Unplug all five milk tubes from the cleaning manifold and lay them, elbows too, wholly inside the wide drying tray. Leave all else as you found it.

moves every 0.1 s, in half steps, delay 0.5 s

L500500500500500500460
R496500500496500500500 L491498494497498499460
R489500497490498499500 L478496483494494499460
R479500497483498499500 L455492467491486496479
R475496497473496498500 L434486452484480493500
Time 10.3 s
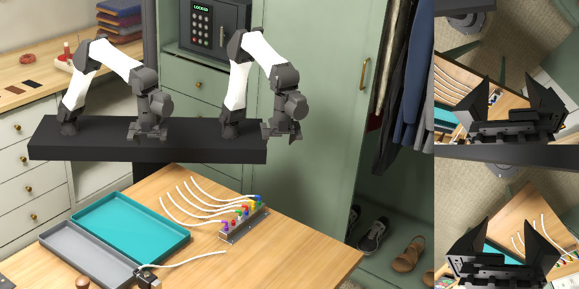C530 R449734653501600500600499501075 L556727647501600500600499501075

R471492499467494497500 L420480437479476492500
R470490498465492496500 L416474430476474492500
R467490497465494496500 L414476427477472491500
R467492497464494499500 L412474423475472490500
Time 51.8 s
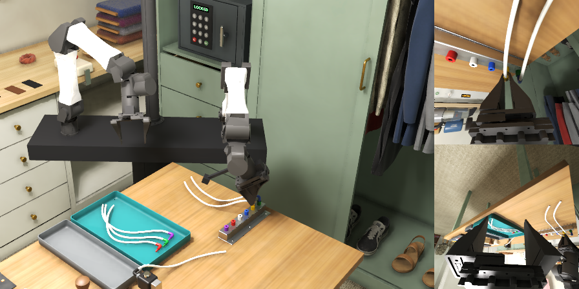C530 R434734652504587451600500509075 L534750594552585495510500599010

L509474485492500495500
L513454475487500494500
L516436466482498490500
L519422459476498489500
L524414456473498487500
L525418453472498485500
L519428467475498487500
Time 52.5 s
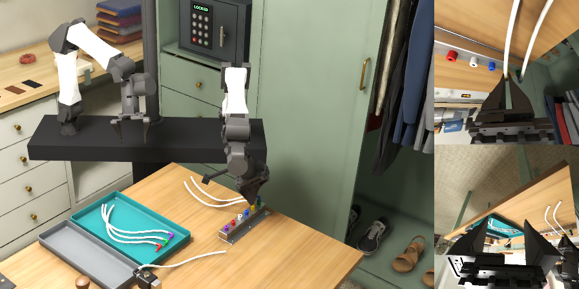C530 R434734652504587451600500509075 L534750594552585494510500599008

L509426492
L497410511486500497500
L476398522487502501500
L450394526484506505500
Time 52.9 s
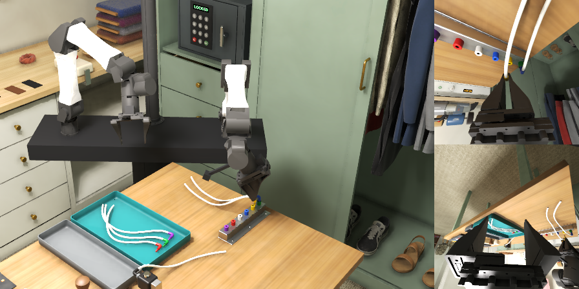C530 R434734652504587451600500509075 L536743591555583490510505599008

L423404527483510511500
L408414530480514513500
L403424533479514516500
L402434540479514516500
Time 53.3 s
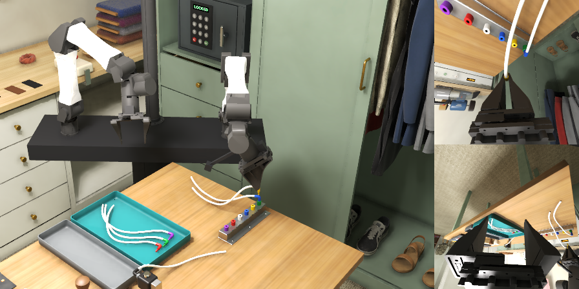C530 R434734652504587451600500509075 L536731591558580484510512599008

L401438541482514516500
L401442541482514516500
L401440541482514516500
L403440545482514516500
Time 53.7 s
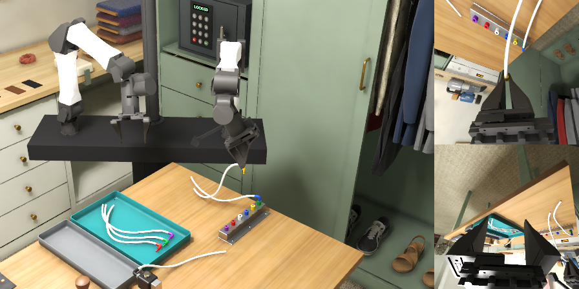C530 R434734652504587451600500509075 L523716595552581472516523596008

L406438543482514513500
L410440540482512513500
L409438539482512513500
L409430536479512516500
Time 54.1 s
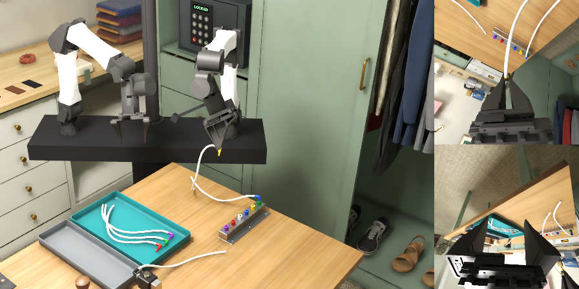C530 R434734652504587451600500509075 L505705601540581458521537591008

L411422535479514516500
L419422532479512516500
L437434528481508512500
L454452522486506509500
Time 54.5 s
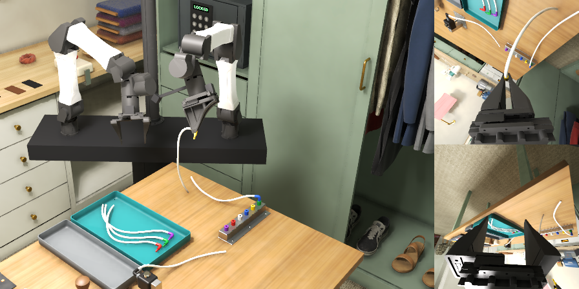C530 R434734652504587451600500509075 L487696608529579447526547584008

L476468515
hold
hold
hold
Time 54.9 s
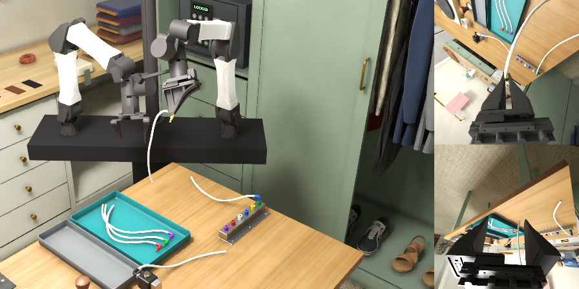C530 R434734652504587451600500509075 L471685614516575436528559576008

hold
hold
hold
hold
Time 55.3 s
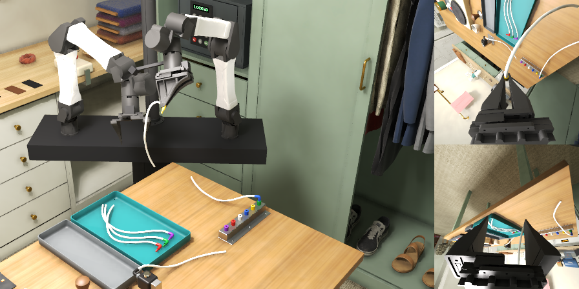C530 R434734652504587451600500509075 L466681616513573433528562573008

hold
hold
hold
hold
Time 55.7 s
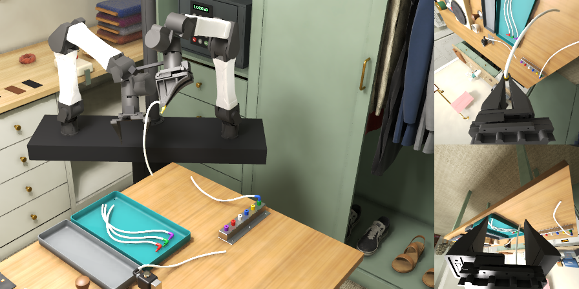C530 R434734652504587451600500509075 L466681616513573433528562573008

hold
hold
hold
hold
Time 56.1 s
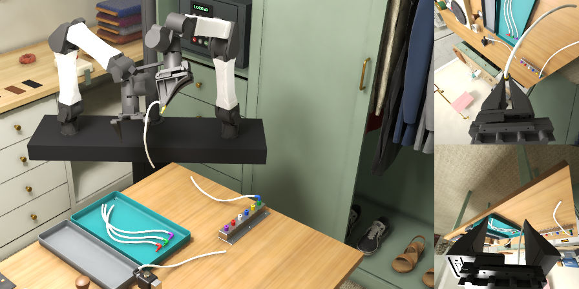C530 R434734652504587451600500509075 L466681616513573433528562573008

hold
hold
L485496488493500500500
L466496472489502502500
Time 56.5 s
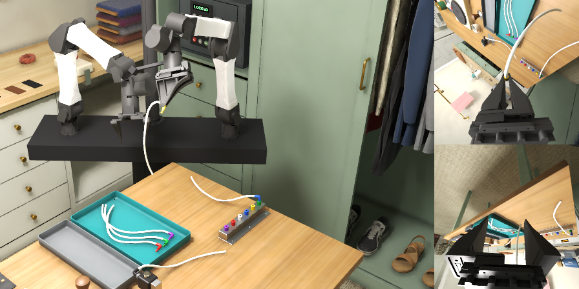C530 R434734652504587451600500509075 L466681616513573433528562573008

L441498447482506505500
L423502430477510505500
L412500421473512505500
L408498421472512504500
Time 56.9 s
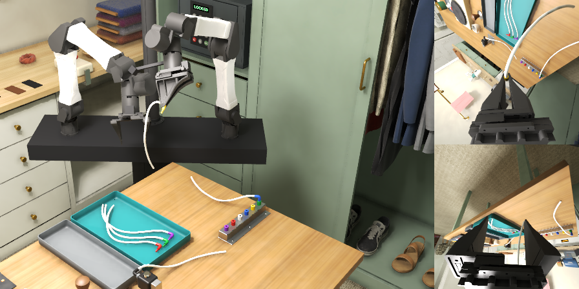C530 R434734652504587451600500509075 L466681616513573433528562573008

L403494417472512504500
L401492414472512504500
L406498410472512504500
L417508413474512504500
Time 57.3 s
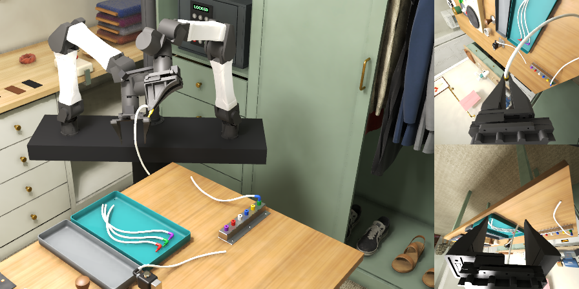C530 R434734652504587451600500509075 L455680607508565425528571564008

L446532414481508500500
L473554416489506497500
L513574416499502491500
L545582422507498489500
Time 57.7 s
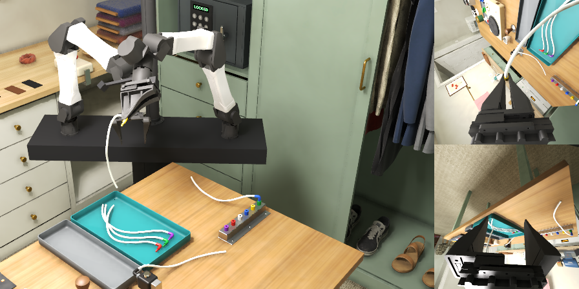C530 R434734652504587451600500509075 L438680592500552415531581549008

L562588430511496488500
L567592437514494489500
L566600440516494488500
L564608441518496487500
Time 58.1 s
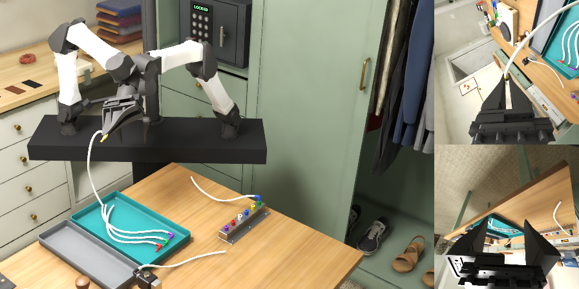C530 R434734652504587451600500509075 L429687577495543410533586539008

L560612441518498487500
L556608443517498489500
L551606446516500492500
L547608451517500494500
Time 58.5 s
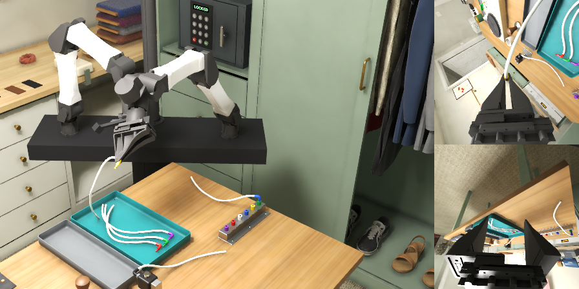C530 R434734652504587451600500509075 L441700565502549413538581546008

L544614461517502494500
L540618470520504494500
L534612479518504495500
L525600487515504498500
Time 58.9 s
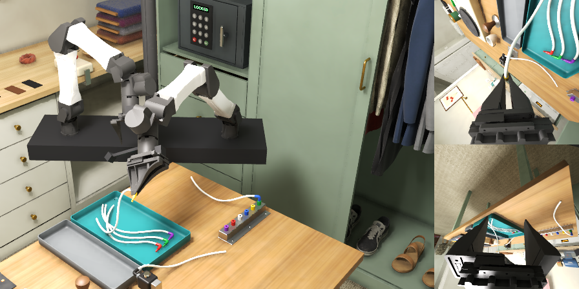C530 R434734652504587451600500509075 L451720555508558419543571555008

L517586494512504497500
L510574494508502497500
L504568495506500498500
L500560496504500500500
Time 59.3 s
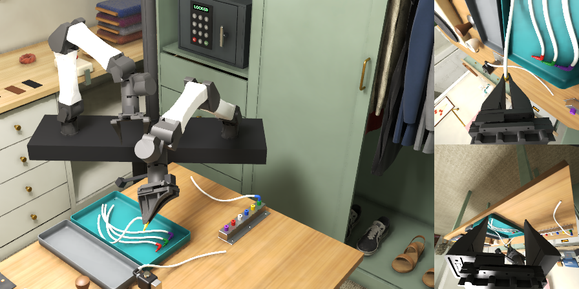C530 R434734652504587451600500509075 L459739549509566425546564562008

L501542494
L503522493500500500500
hold
L502520499
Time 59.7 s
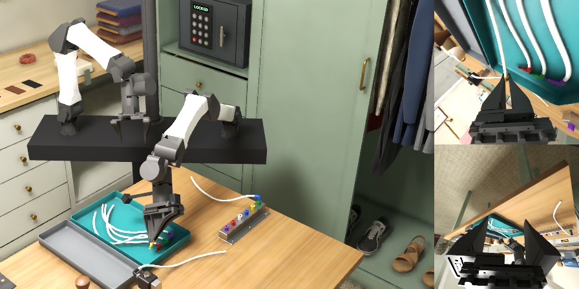C530 R434734652504587451600500509075 L461753548509571430548558565008

L502520499503502501518
hold
hold
L502520499502500499500
L503516501
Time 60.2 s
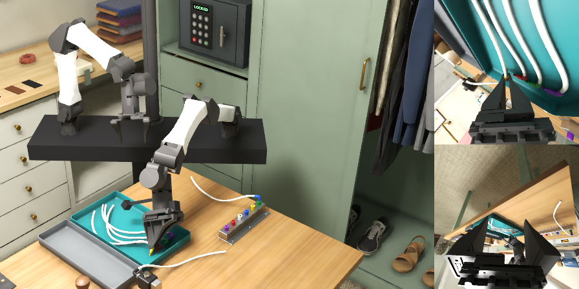C530 R434734652504587451600500509075 L461757548509571430548558566008

L501500509
L497480521503498498500
L497446540505498497500
L492408555502496496500
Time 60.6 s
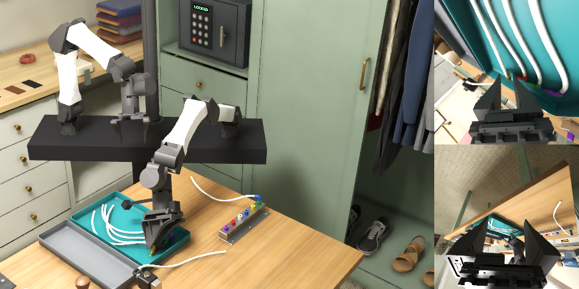C530 R434734652504587451600500509075 L461757548509571431548558566026

L503388569502494496500
L522392576503490493500
L555418579507484493500
L583450580512480490500
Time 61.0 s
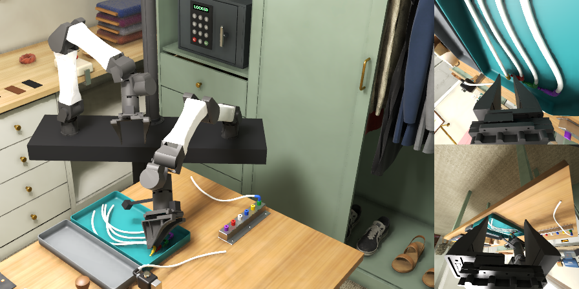C530 R434734652504587451600500509075 L461757550510573432548556567025

L599478582516478488500
L610490577516478488500
L615492574516476488500
L613486571514476489500
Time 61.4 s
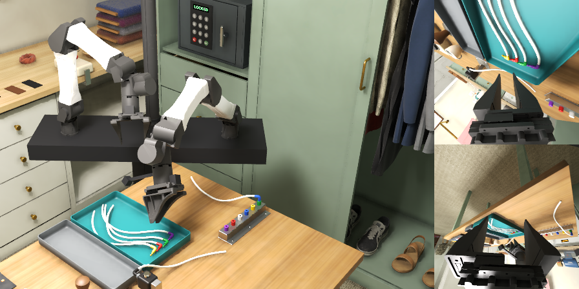C530 R434734652504587451600500509075 L463741562515575435547552571026

L613482571514476489500
L611482572512476490500
L613486575514476489500
L613490578514476489500
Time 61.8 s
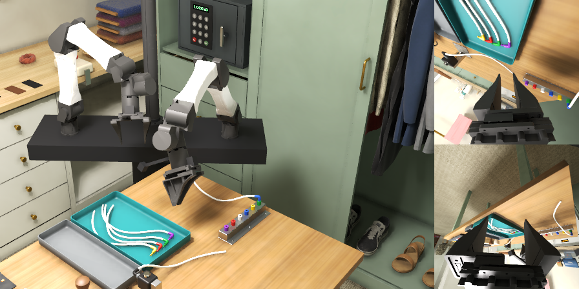C530 R434734652504587451600500509075 L480738575528579445541542581026

L610494577514478489500
L607498572515478490500
L610512558518480491500
L610530539522484493500
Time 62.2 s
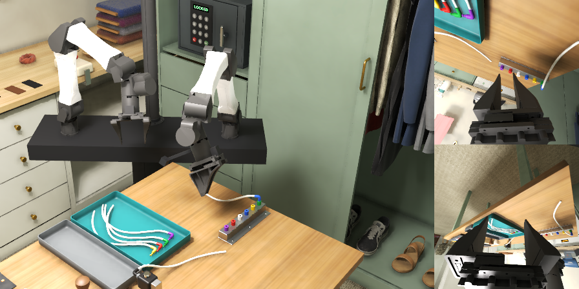C530 R434734652504587451600500509075 L500737588540581458531531590026

L592544518521490496500
L568556500521496499500
L546556490520500502500
L533542484515500502500
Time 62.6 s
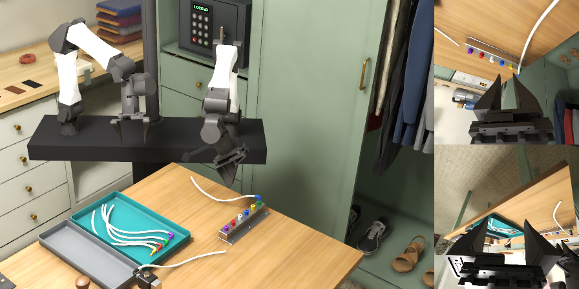C530 R434734652504587451600500509075 L520737600550582472520521596026

L524528485512500504500
L520520490509500504500
L514516496509500504500
L508514497
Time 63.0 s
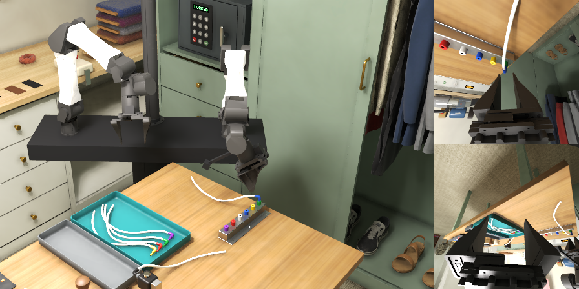C530 R434734652504587451600500509075 L535745603554583485515508599026

hold
hold
hold
L503506501504500502495
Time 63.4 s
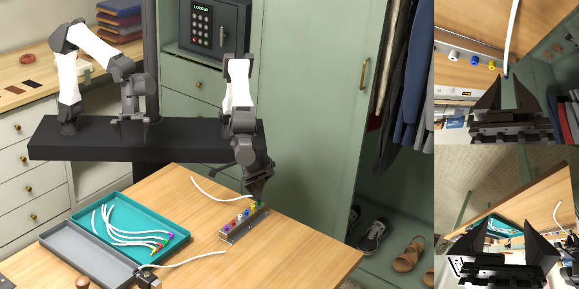C530 R434734652504587451600500509075 L539749601553585491515502599026

hold
L503506501503500501495
hold
L503506501503502501495
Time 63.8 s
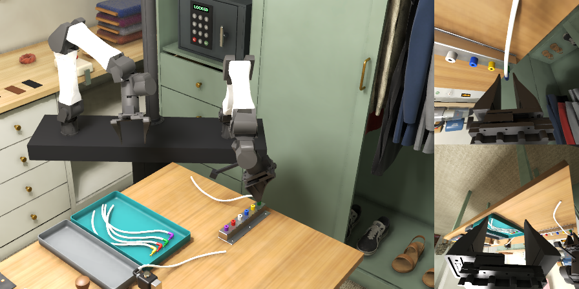C530 R434734652504587451600500509075 L540750600552585492514500599026

hold
L502506499503500501497
hold
L502504499501500502497
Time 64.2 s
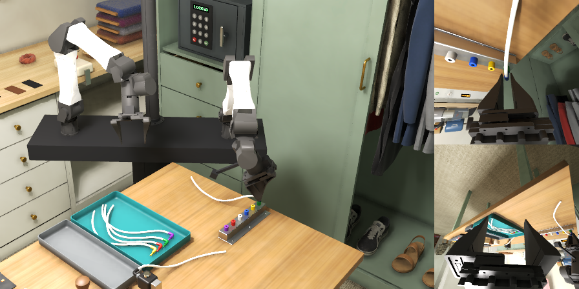C530 R434734652504587451600500509075 L540750600552585492514500599016

hold
L502502499
L504490491496498498500
L508474483491498496500
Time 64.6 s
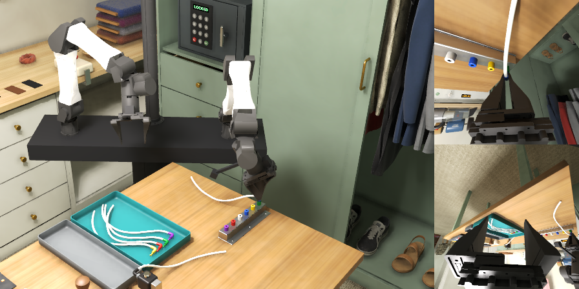C530 R434734652504587451600500509075 L540750600552585493515499599008

L513456473484498493500
L517438463479498489500
L521424458475496487500
L528412454472496485500
L530406450468496483500
L531402448465496482500
L522394460
L501398494481498493500
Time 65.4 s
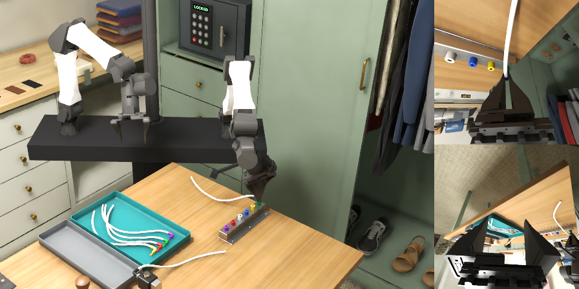C530 R434734652504587451600500509075 L540749600552585492515500599008

L477402519488500500500
L451404531489506505500
L424408529484510508500
L408412527479512511500
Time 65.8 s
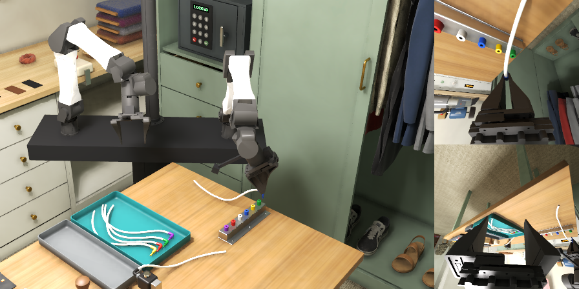C530 R434734652504587451600500509075 L542739596557581484515509599008

L402422529480512513500
L403436533484512515500
L400444537485514514500
L400446540485514514500
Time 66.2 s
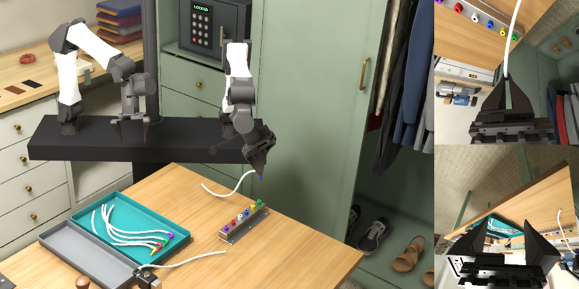C530 R434734652504587451600500509075 L537724599556580478516516597008

L401444541485514514500
L404444539484512515500
L403438537484512515500
L401432534482514516500
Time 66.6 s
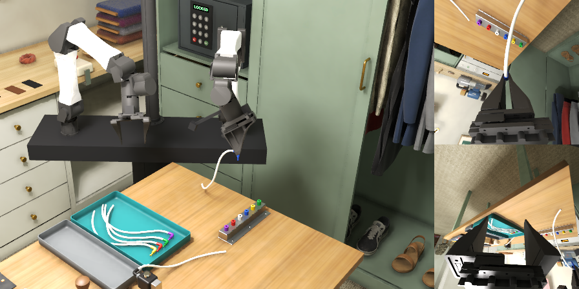C530 R434734652504587451600500509075 L519710603547580463522530593008

L402428531482514516500
L405426529482514516500
L410428530482512516500
L418432531482510513500
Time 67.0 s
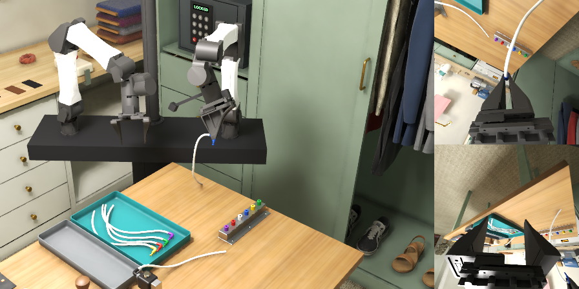C530 R434734652504587451600500509075 L501701609536580452527541587008

L432444527485508510500
L450456518488506507500
L472476508
hold
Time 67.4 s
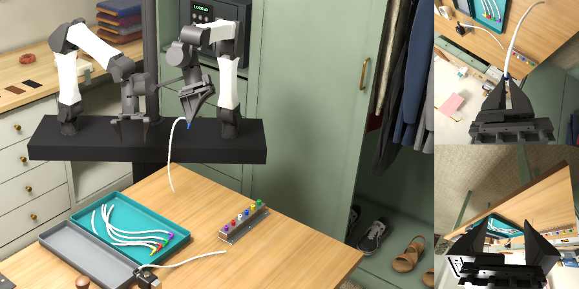C530 R434734652504587451600500509075 L483690614524577442530551580008

hold
hold
hold
hold
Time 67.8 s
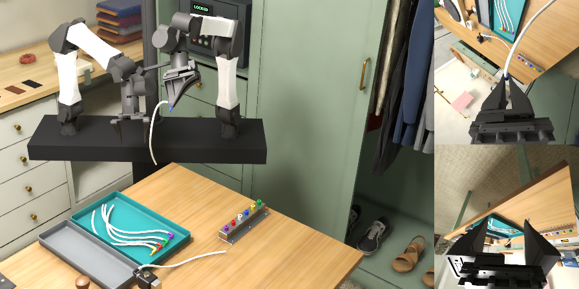C530 R434734652504587451600500509075 L471681618515573434531560574008

hold
hold
hold
hold
